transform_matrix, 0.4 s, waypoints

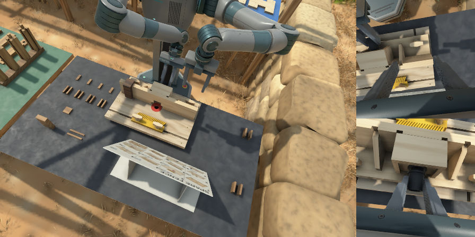R 462 78 908, 56 -10 -82, -18 -98 0, 33. L 545 220 1060, -1 0 -100, 19 98 0, 80. Base. Camera 1116 159 1748, -49 3 -87, -18 98 13
right matrix: 0.811 -0.177 0.558 0.462 -0.144 -0.984 -0.103 0.078 0.567 0.003 -0.824 0.908; gripper: 0.033
left matrix: -0.982 0.187 -0.006 0.545 0.187 0.982 -0.002 0.220 0.005 -0.003 -1.000 1.060; gripper: 0.080
base: 0.000 0.000 0.000

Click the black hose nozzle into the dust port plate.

right matrix: 0.813 -0.180 0.554 0.466 -0.147 -0.984 -0.104 0.077 0.563 0.003 -0.826 0.908; gripper: 0.023
left matrix: -0.982 0.187 -0.006 0.545 0.187 0.982 -0.001 0.219 0.005 -0.002 -1.000 1.060
base: 0.000 -0.001 0.000
